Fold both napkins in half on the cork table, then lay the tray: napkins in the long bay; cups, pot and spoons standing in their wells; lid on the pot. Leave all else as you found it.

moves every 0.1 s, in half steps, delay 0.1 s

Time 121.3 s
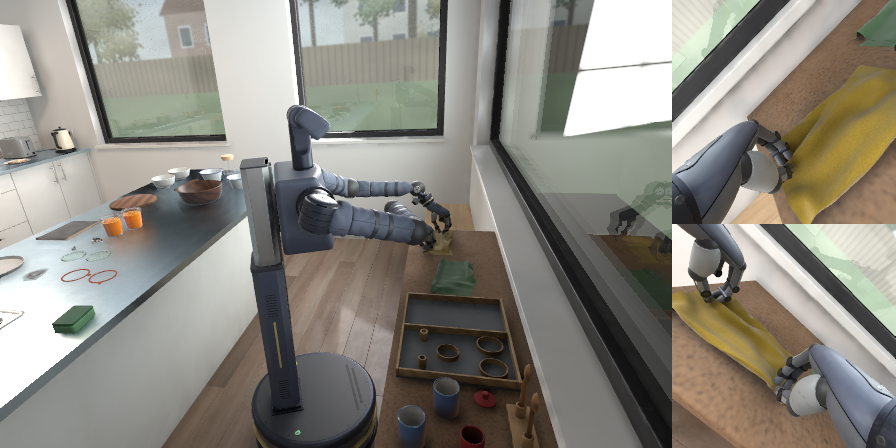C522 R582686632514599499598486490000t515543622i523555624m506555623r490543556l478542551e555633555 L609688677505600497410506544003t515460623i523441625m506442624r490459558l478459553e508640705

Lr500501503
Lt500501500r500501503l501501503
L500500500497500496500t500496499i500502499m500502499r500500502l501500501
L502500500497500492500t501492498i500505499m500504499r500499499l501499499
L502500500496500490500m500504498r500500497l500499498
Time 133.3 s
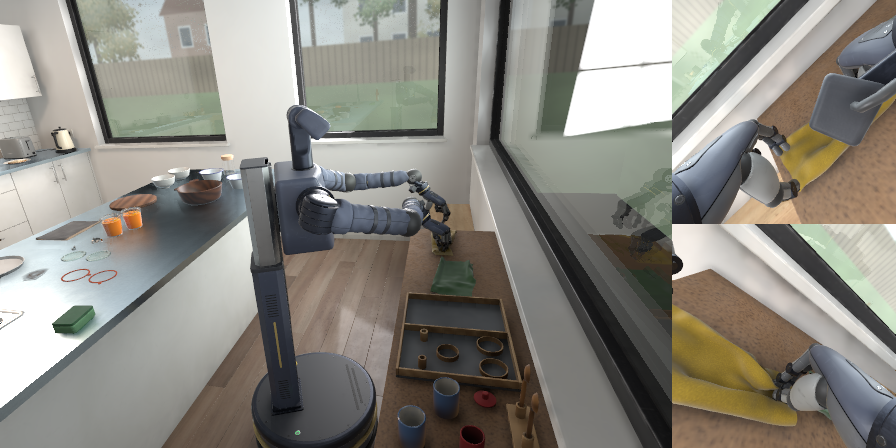C522 R600687631513599495590486460000t515538626i524551626m507552627r490540563l479539557e552630566 L604675678503600499409503541043t515482624i523424625m506424626r490460566l479461559e505634710

R500478500496488489500l501501498
R500472500493484483500r500500497l501501498
R502468498492482479500l500501498e509498480
R502468498494480475500r500501497l500500498e506510477
R502474498494480475500l500500498e504516475
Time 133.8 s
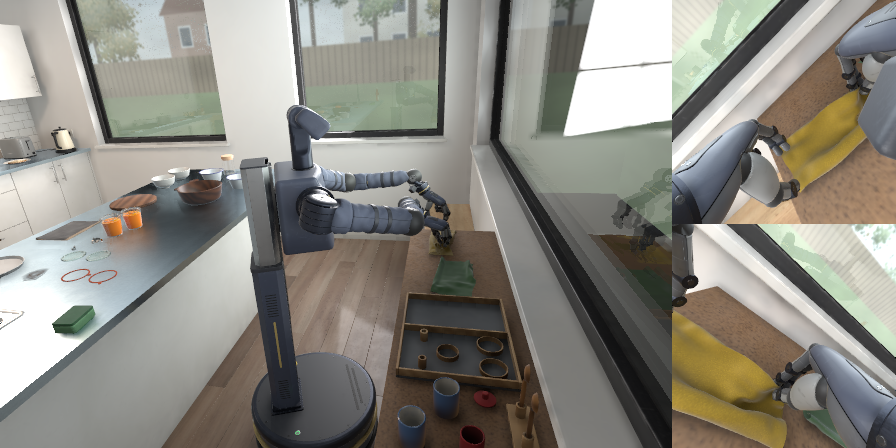C522 R600681631525596492592474471000t516538626i525551626m507552628r490540559l479540553e554629563 L604675678503600499409503541043t515482624i523424625m506424626r490460566l479461559e505634710

R502480500494484477500l500501498e501518482
R502486498495490483500r499501499e498520488
R500492500498494490500
Rr500501499
Rr500502499
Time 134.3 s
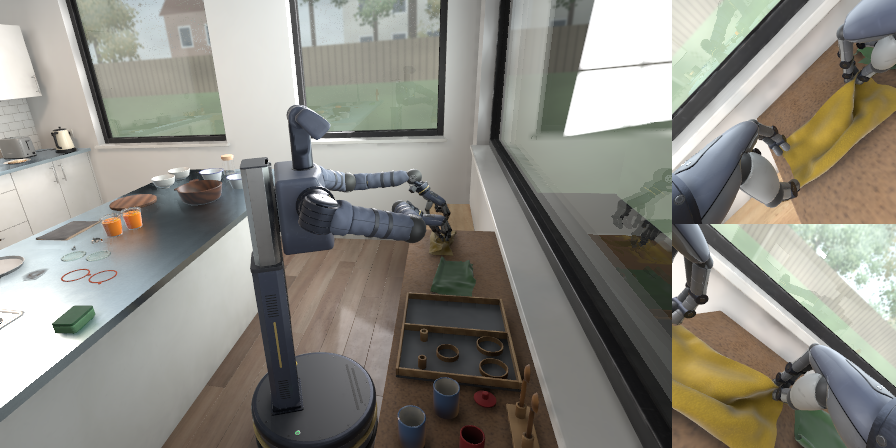C522 R601676631543590492589456484000t516538626i525551626m507552628r490541557l478541551e554633558 L604675678503600499409503541043t515482624i523424625m506424626r490460566l479461559e505634710

hold
R502500498500500498500
R508504497499500492500e496514499
R515510493498500486500e489528498
R513516494498500486500e488530498
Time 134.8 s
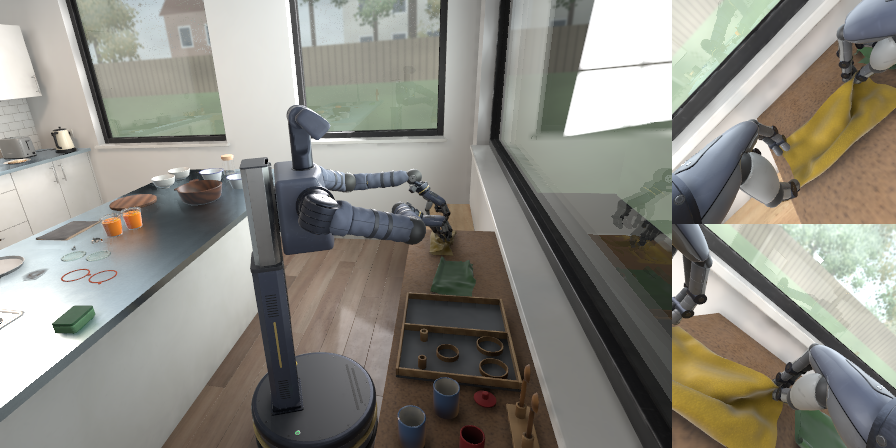C522 R603676630547588492587453485000t516538626i525551626m507552628r490543556l478541551e554634558 L604675678503600499409503541043t515482624i523424625m506424626r490460566l479461559e505634710

R507520495498500490500e488526500
R500522498e488526502
R494522501e488524502
R487520504500498502500
R483516505501498504500
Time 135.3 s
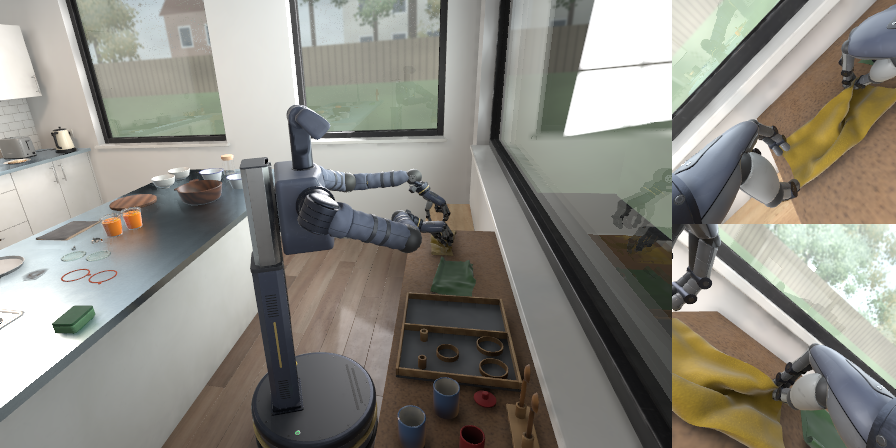C522 R603682630551585491584448485000t516538626i525551626m507552628r490543556l478541551e550641558 L604675678503600499409503541043t515482624i523424625m506424626r490460566l479461559e505634710

R479512506501498506500
R479508506501498506500
R479506506501500508500
R479508506502500510500
R477506506502498510500
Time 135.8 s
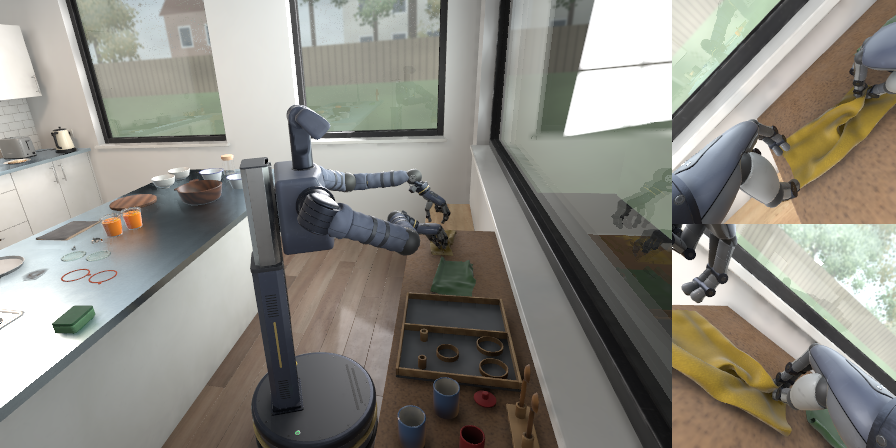C522 R598685631546588493587453486000t516539626i525551626m507552628r490543556l478541551e549644558 L604675678503600499409503541043t515482624i523424625m506424626r490460566l479461559e505634710

R477504506502498510500
R478504504502498512500
R478504504502498512500
R488502502501498508500
hold
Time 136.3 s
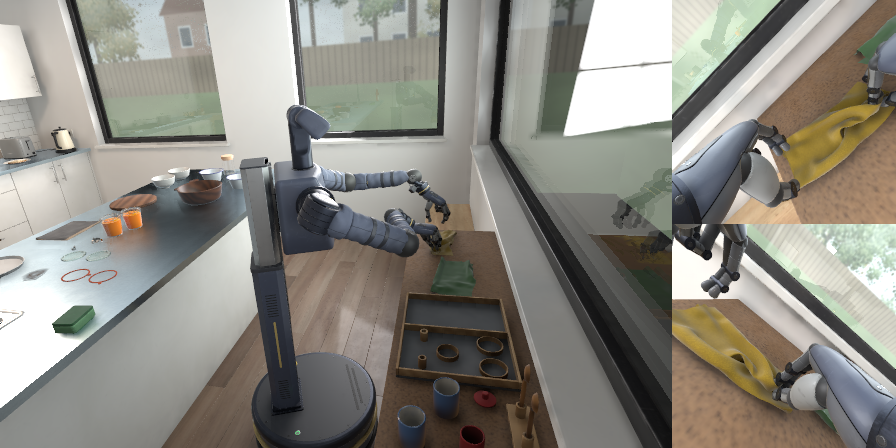C522 R591686633538593495592462487000t516538626i525551626m507552628r490543556l478541551e548645558 L604675678503600499409503541043t515482624i523424625m506424626r490460566l479461559e505634710

R500500500
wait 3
R504498499502500510500
R508498499503500520500t500514495i497494498m498492495r500499502l500500501
R511498496502498524500t500502498i499504500m499503497r500499504l501498506e511486492
R511496496502496526500t499503498m499501497r500497507l501498505e517476491
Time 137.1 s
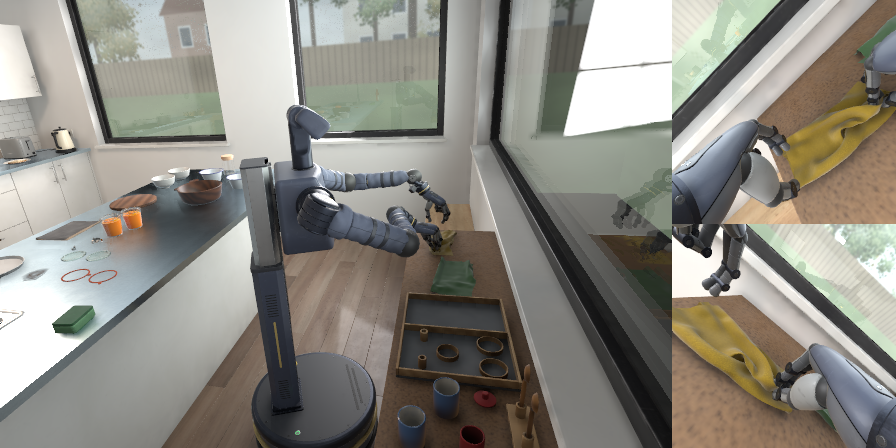C522 R592686633530595496594470487000t516539626i525551626m507552628r490543556l478541551e549645557 L604675678503600499409503541043t515482624i523424625m506424626r490460566l479461559e505634710

R510492498504496526500t500493498i500511499m500509498r500498507l501498506e521468490
R508488499504496524500t500483498i500520499m500519499r500499505e521462490
R504472497501494518500t500481499i500521497m500518500r500500502l500500503e523456490
R499458496500494514500t500489500i500512499m500510500r500500502e523452490
R494454499502496512500t500497501i500503501m500502501e521450490
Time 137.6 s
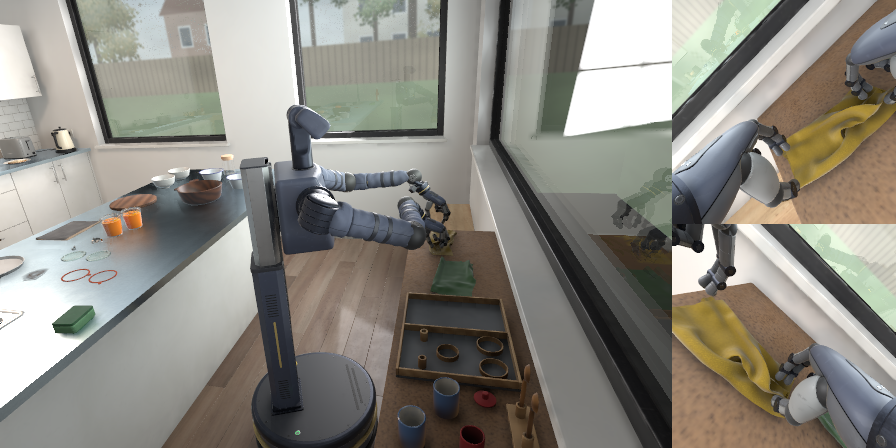C522 R593683632509600499599491490029t515525624i524569625m506570624r490540565l479539559e554636554 L604675678503600499409503541043t515482624i523424625m506424626r490460566l479461559e505634710

R490460500501496508500i500499501e517454493
R492476499
R496492499498500502500
hold
hold
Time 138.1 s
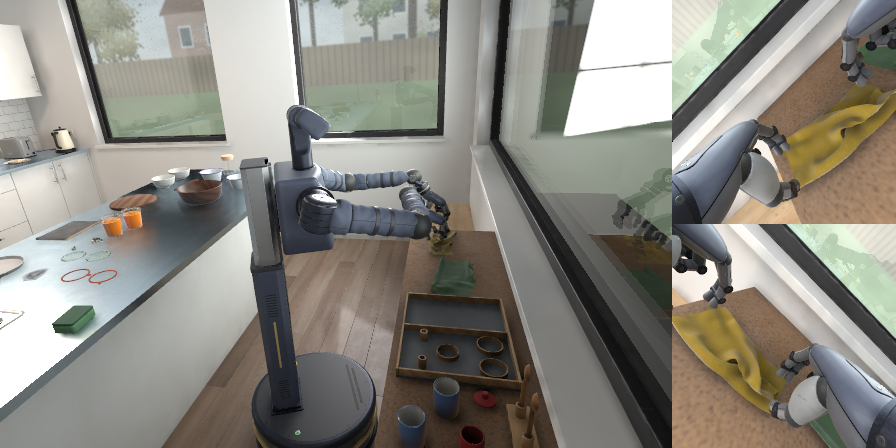C522 R591675632503600500600497493034t515522625i524572625m506572625r490540566l479539560e557627553 L604675678503600499409503541043t515482624i523424625m506424626r490460566l479461559e505634710

R470504505t500496500i500504500m500504500 L498504500500500502500
R443512510500500502500 L496510501
R439524510t500496500 L494516499
R453534508 L492518501
R472540505e493516505 L494520501
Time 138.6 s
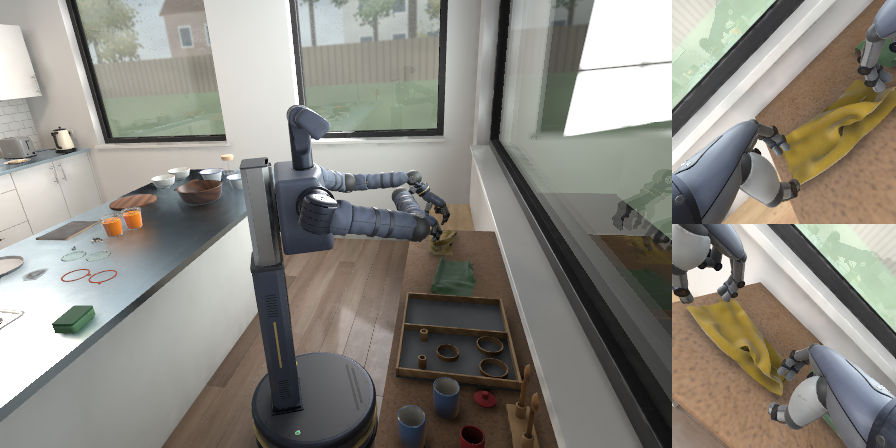C522 R582678634502600500600498493042t515519625i524575625m506575625r490540566l479539560e556630554 L603677678502600499409502541043t515482624i523424625m506424626r490460566l479461559e505634710

R492536501 L496520501
R510524498 L496520501
R522512498 L498520500
R532508495 L498518500
R534506494 L498516500
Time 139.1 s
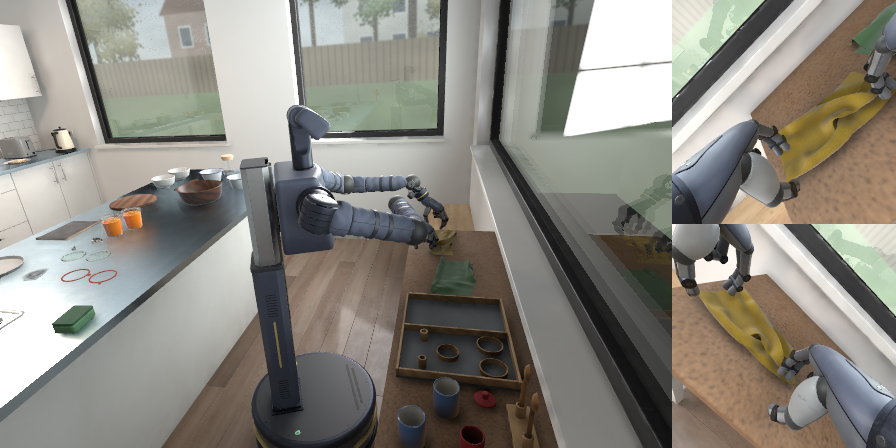C522 R581686634502600500600498493043t515518625i524575625m506576625r490540566l479539560e555633555 L602683678502600499409502541043t515482624i523424625m506424626r490460566l479461559e503636710

R532504495 L500514500
R528504497 L500512498
R516502497
L500500500
hold
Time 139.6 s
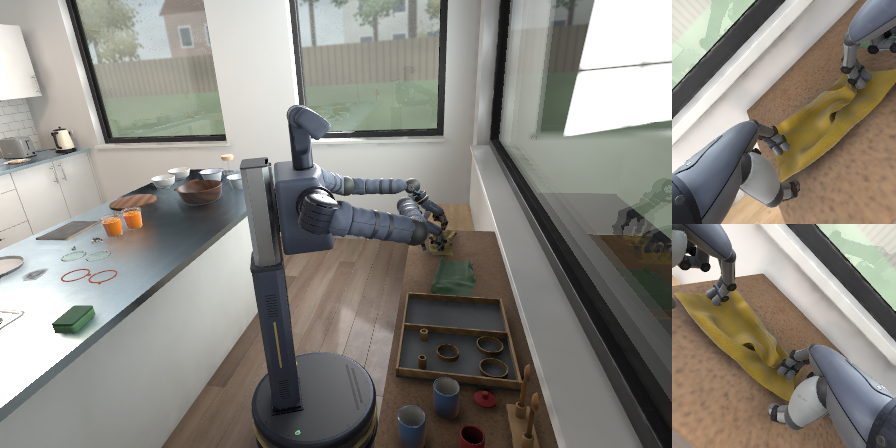C522 R589687633502600500600498493043t515518625i524575625m506576625r490540566l479539560e555633554 L602686678502600499409502541043t515482624i523424625m506424626r490460566l479461559e503638709

hold
hold
R508502499501500506500 L500506500
R516504497502500512500 L500512500
R514506498502500512500 L500514500
R506508499502500510500 L500512500
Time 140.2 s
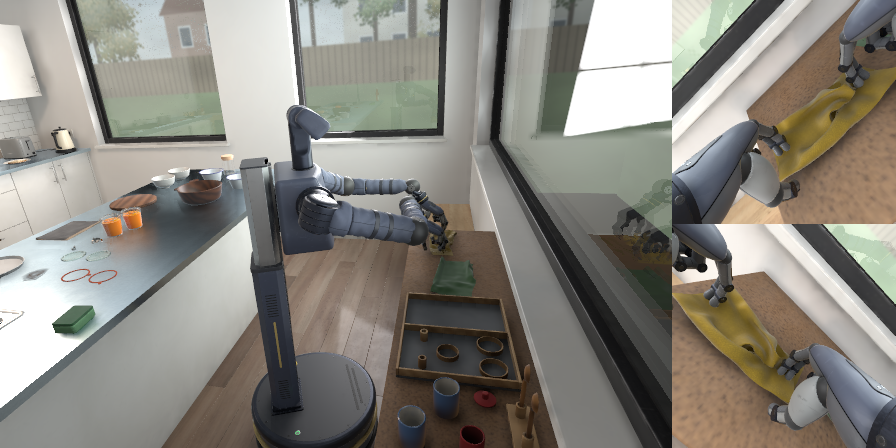C522 R590687633497600500600503493043t515518625i524575625m506576625r490540566l479539560e555633554 L602687678502600499409502541043t515482624i523424625m506424626r490460566l479461559e503638709

R500506500 L500508500
R494504501 L498506500
R488504502i500501500
R482504503
R478504504 Lm500501500
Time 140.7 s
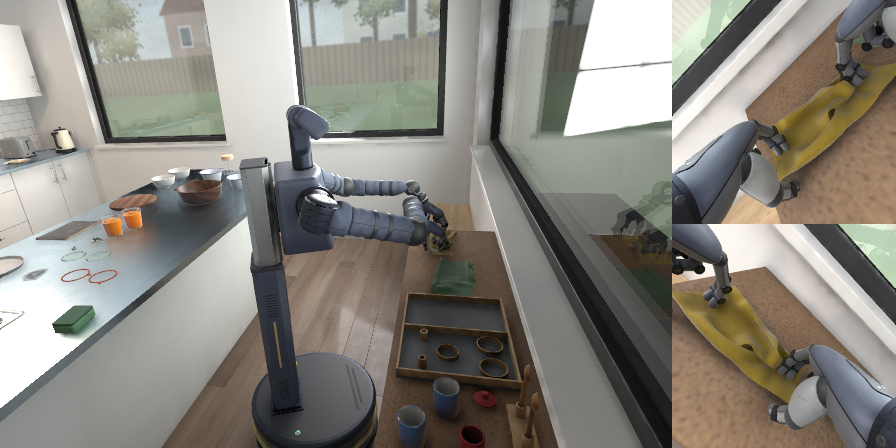C522 R590688633494600501600507493043t515518625i524576625m506576625r490540566l479539560e555634554 L602688678502600499409502541043t515482624i523424625m506424625r490460566l479461559e503639709

R476504504
R474504504e500498502
R474504502 Lt501500501
R476504502i501499500
R480504503
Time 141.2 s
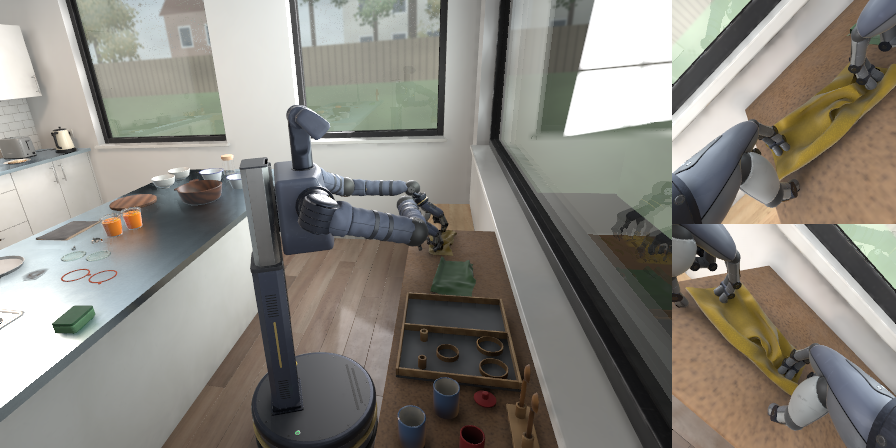C522 R584688634494600501600506493044t515518625i523577625m506576625r490540566l479539560e555634554 L602688678502600499409502541043t515482624i523424625m506424625r490460566l479461559e503639709

Ri500498501 L500506500
R494504501
Ri500498500
hold
hold
Lt501501500
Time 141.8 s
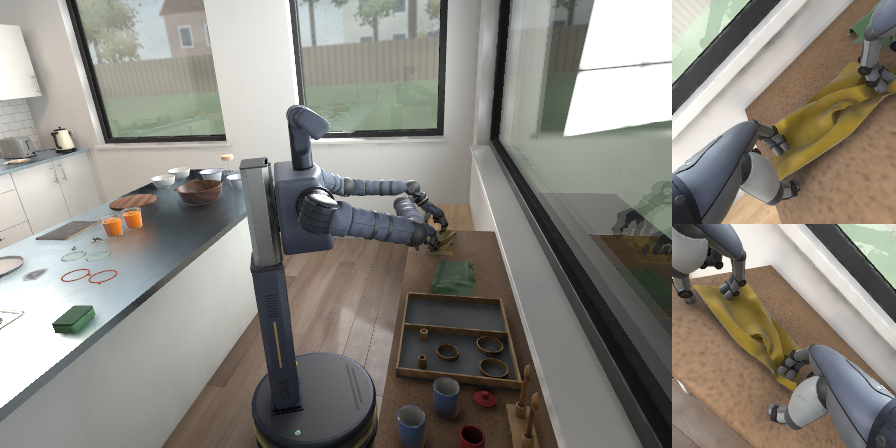C522 R581688634494600501600506493043t515518625i524576626m506576625r490540566l479539560e555634554 L602688678502600499409502541042t515482625i523424625m506425625r490460566l479461559e503639709

hold
Ri499498500
R498498500498500498500
R498494500499500494500t500501500 L498508500t500498500i500502500m500502500
R498494500498500490500t501508499i500496499m500496499r500500499l500500499 Lt500493499i500503500m500503499r500500499
R498496500498500488500t500504500i500496500m500496500r499500500l501500500 Lt501485497i500506499m500507498r500500497l500500498
R498498502500500490500t500506499m500497499r500500499l500500499 Lt502475494i499511498m500511497
R500500500501500492500t501514497i499492499m500493498r500500497l500500498 L502508498498500498500t502472493i499512498m500511497r500500497l501500497
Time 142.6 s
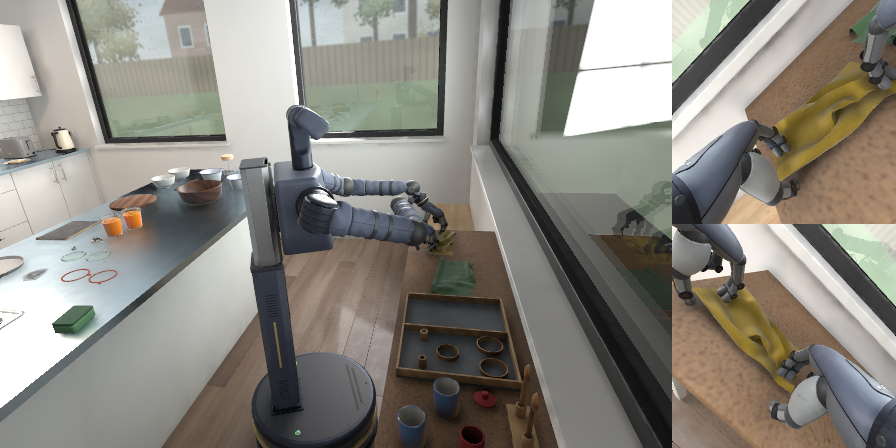C522 R581687634500600500600500493035t515522624i523572625m506573625r490540566l479539559e555634555 L602688678502600499409502541037t515480624i523428625m506428624r490460565l479461559e503639709

R500502498499500494500t500501500i500499500m500499500r501500500l500500501 Lt502476492i499513497m499512497r500500497
R500502500499500496500t500507499i500495499m500496500r500500499l500500499 L498504500500500498500t502483493i499513497m499511497r500500497l501499498
R498502502499500496500t499496502i501499501m500500502r500500502l500500501 L496504503499500496500t501490496r500500497l500500498
R498504500499500496500t500501501i501496500m500497501l500500501 Li499510498m500507498r500500497l500500498
R500504500499500496500t500500501m500496500 L498504502500500498500t501492497l500500498
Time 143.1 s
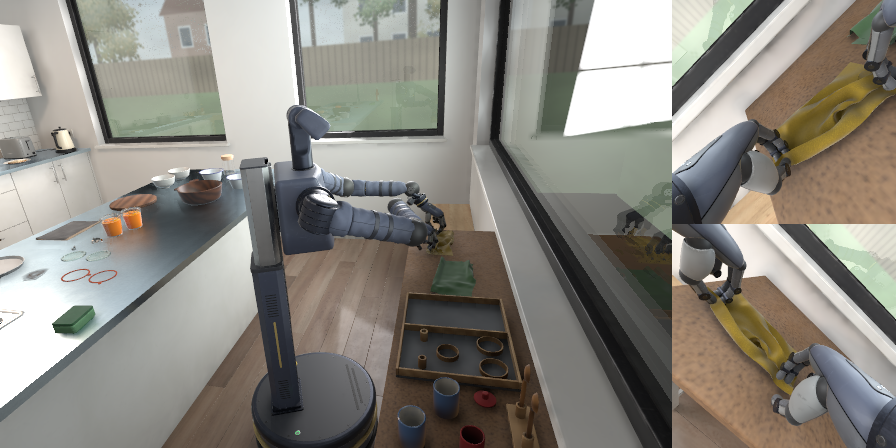C522 R581687634506600500600494493022t515530623i523566625m506568625r490540565l478539558e554634555 L602689678504600498409505541000t517452617i523439623m505442621r491460561l479460555e502639709

R502504500499500496500t500502500m500498500 L498504502500500498500t500496499i499508498m500505499r500499497l500499498
Rt501512497i499494499m500494498r500500498l500500498 L498504502500500498500t500500501i500506499m500503500l500499498
Rt500503500i499499500m500499500r500501500l501500500 Lt499504503i500504500m500502501l500499498
Rt501510497i499495499m500495498r500501498l501500498 Lt499506503i500502500m500500501r499499499
Rt499494502i500503501m500501501r500500501l500500501 Lt499506503r499498499l500499499
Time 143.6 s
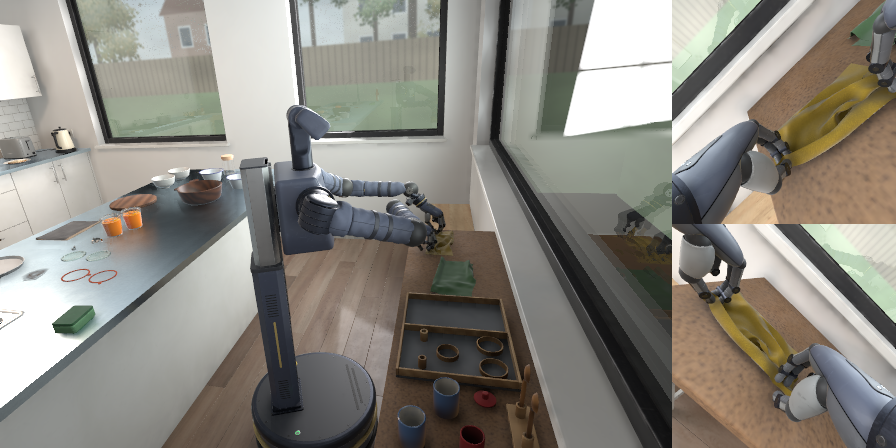C522 R581688634508600499599492493011t516536623i523561625m506563624r490540565l479539559e554635555 L602689678506600497409507541000t517454620i523441624m506443623r491459557l479459552e501640710

Lt499505502m500499501r499498500l500500501
Rt499493502 Lt500504502i500499500r500500502l500500502
Lt500504501r500501503l501501503
Lt500505502m500499501r500501504l501501503
Lr500501504l501501503
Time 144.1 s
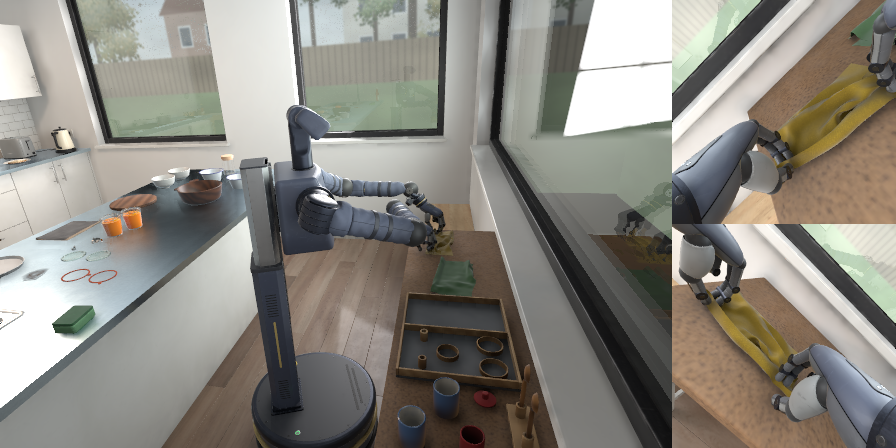C522 R581688634508600499599492493018t515531625i523563626m506564625r490540566l478539560e554635555 L602689678506600497409507541002t516459622i523441624m506442624r490458558l478459553e501640710

Li501499501m500498501l500501503
L498506500r500500502
Rt500497500i500502500m500502500 Lr500500502
R504498499501500508500t500495500i500505500m500505500 Ll500500501
R508496501501500516500t500498500i500502500m500502500 Lm501500500
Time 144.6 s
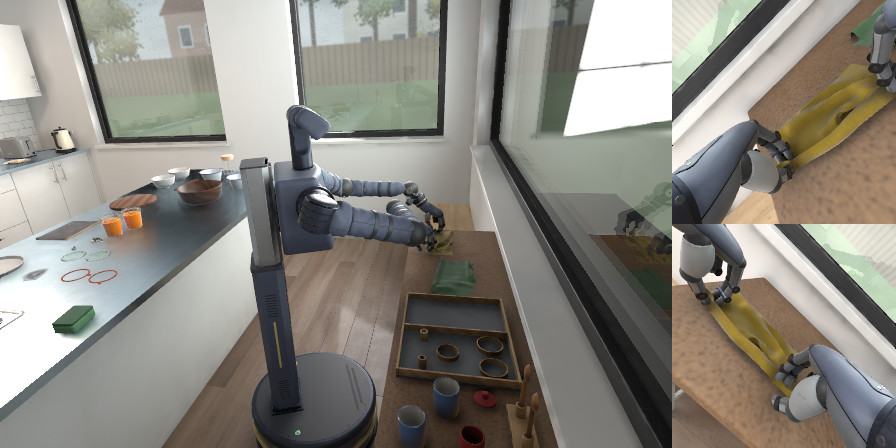C522 R581688634508600500599492493020t515529625i523564626m506565625r490540566l478539560e554635555 L602689678506600497409507541004t516460623i524440625m506442625r490459563l478461557e501640710

R510500500501500516500t500494500i500506500m500506500 Lr500500501l501500501
R510502500m500505500
R510504498501500504500
R508502499 Lr500500501
R504506499
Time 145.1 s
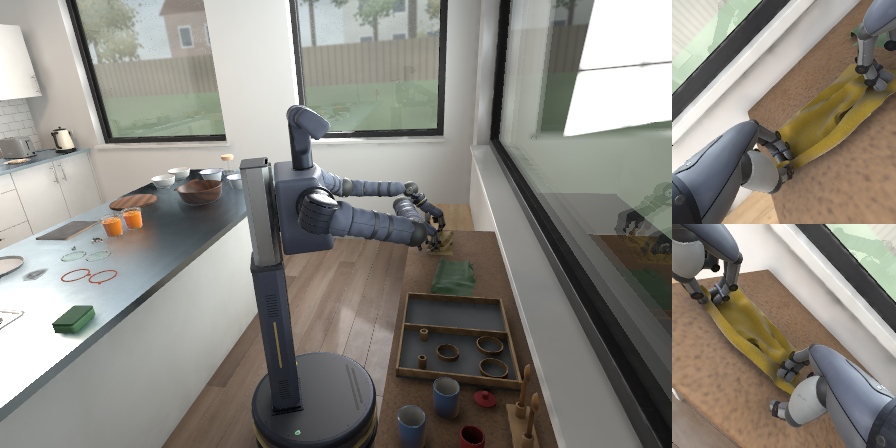C522 R583688634498600500600502493034t515523625i523571626m506572625r490540566l478539560e554634555 L602689678506600497409507541004t516460623i524440625m507442625r490459564l479461558e501640710

R502508500
R496508501
R488506502t500501500i500499500m500498500
R484508503500500498500
R486508502499498494500t500503500i500496500m500497500
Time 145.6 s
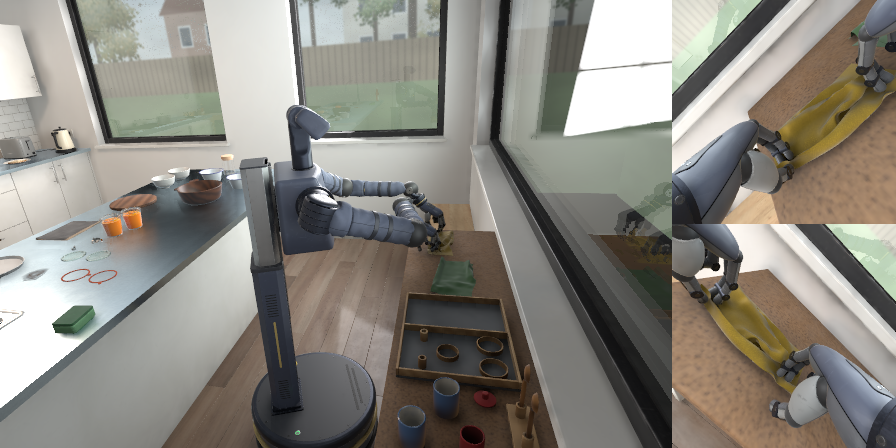C522 R582688634500600501600500492033t515523625i523572626m506571625r490540566l478539560e554635555 L602689678506600497409507541004t516460623i524440625m507442625r490459565l479461558e501640710

R488508500499498494500t501505499i500497500m500499500
R490508500499500494500t501512498i500494499m500496499r500500498l501500498
Rt502521494i499490497m500491497r500500497l501500497e501496504 Ll500500501
R498508500499500496500t503524492i499489497m500489496r500500497
R502506500499500496500t503524491i499488497m499489496r500500497l501500497
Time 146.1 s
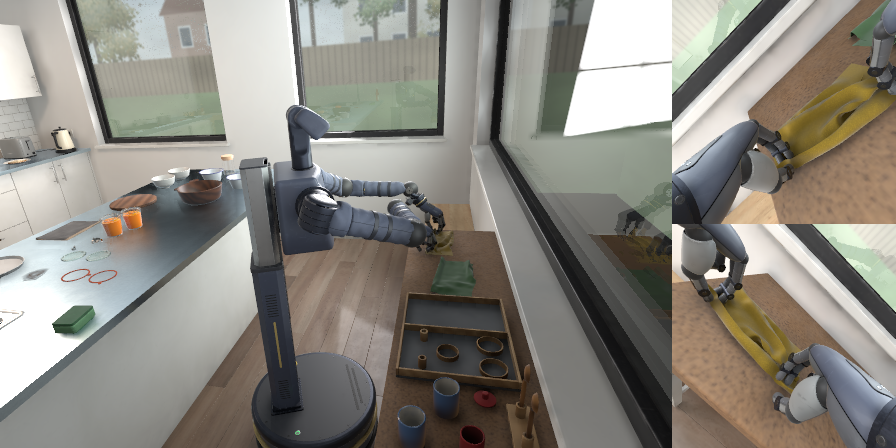C522 R580689634504600500600496493009t516539621i523563624m506564623r490540564l479539557e554635555 L602689678506600497409507541004t516460623i524440625m507442625r490459565l479461559e501640710

R498502500499500496500t502516493i499489497m499491497r500500497
R498502500t498480507i501505502m500505504r500500504l500500503
Rt498485507i500504502m501505504r500500504
Rt498477508i501506503m501507504
Ri501506502r500500501
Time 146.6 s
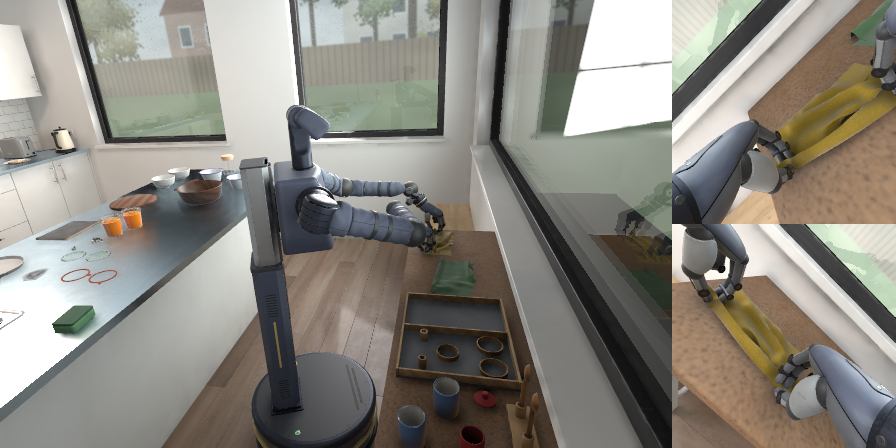C522 R580689634507600500600493493005t516540622i523560624m506560624r490540565l479539559e554635555 L602689678506600497409507541004t516460623i524440625m507442625r490459565l479461559e501639710

Rt499487503m500504502
Rt499487503i501504501
Rt499487503i500501501
Rt499486503i500499500
Rt499486502i500498499
Rt499486502i500498499
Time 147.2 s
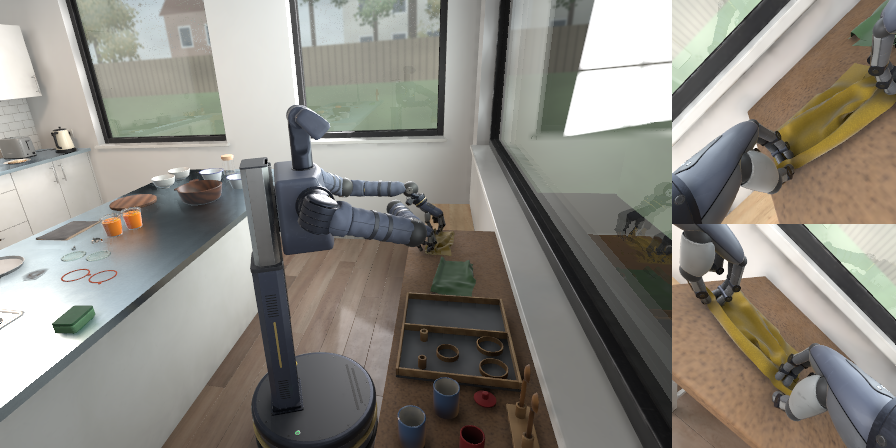C522 R581688634507600500599493493015t516534624i524564626m506564626r490540566l479539559e554635555 L602689678506600497409507541004t516461623i524440625m507442625r490459565l479461559e501639710

Rt499491502i500497500m500497500
R496506501498500498500t499500501i500495500m500494499 L498504500498500498500t500499500i499502500m499502500r500500499l500500499
R496502501499500494500t499501501i500494500m500493499 L498502500497500494500t500495499i499505499m499504499r500500497l500500497
R496500501499500492500t499502501i500494500m500494500 L498498500497500492500t501493497i499506498m499505498
R498500498498500490500t500503500i500494500m500495500 L498498500496500490500t501493497r500500497l501499497
R500500498t500504500i500494500m500495500 Lm500503499r500500497l501499498
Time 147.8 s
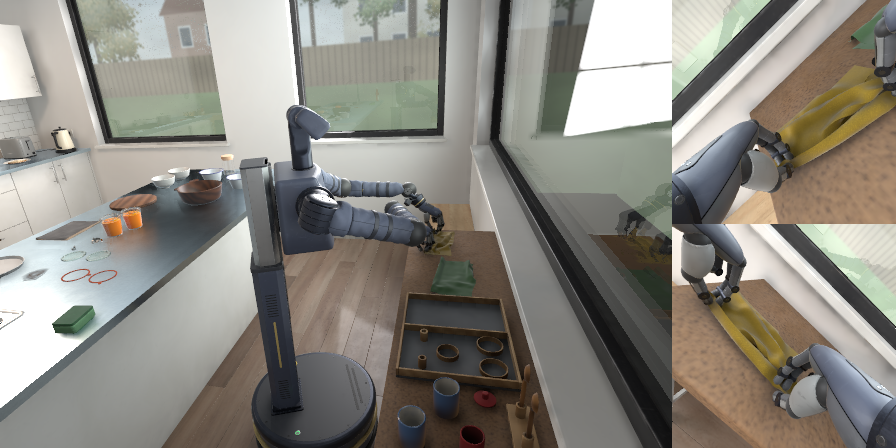C522 R580688635511599499599489493006t515536625i524557626m506557626r490540566l479539559e554635556 L602688678510599495409512540000t516458622i523444624m506445624r490459562l479461556e499640710

Rt500505500i500493500m500494500 L500498500l501499498
R502498500500500498500t500505500i499493499m500495500 L502494500t500495499r500500497l500500498
R500492500t500505500i499494498m500494500 L500492500l500500498
R500486500t500507500 L500488500r500499497l500500498
R500482500 L500484500l500499498
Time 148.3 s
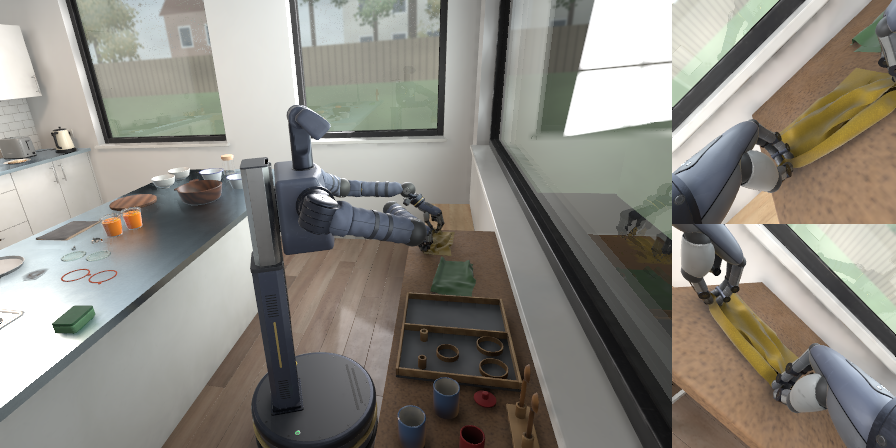C522 R580687634514599499599486493000t515539625i524548625m506550627r490540566l479539559e554635556 L602687678512599494409513540000t516457622i523444624m506445624r490459559l479460553e498640711

R500482500i499500500m500496498 L500480500i499503499m500503499
R500482500t500511496i499496498m499493496 L500482498r499499499
R500488498t501515495i498493498m499491495r500500497l500500498 L500488498l500499499
Rt501516494i498492497m499492495 L500494500t501495498i500504499r500499499
R500500500r500500497l501500497 Lr500499499
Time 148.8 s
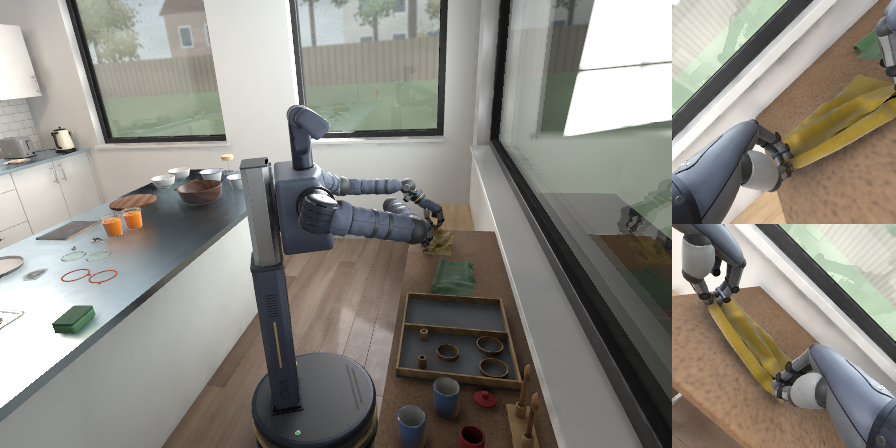C522 R581683634514599499599486493000t516543625i525549625m507548626r490540564l479539558e555633556 L602683678512599494409514540000t515457622i523444624m506445624r490458556l478458551e498639712

Rr500500497l501501497
Rt499501499i499502500m499502499r500500497
Rt499500499r499501499l500501499
Ri499501500r499501502l500500502
Rt500508497i498496499m500497499r500501502l500500502
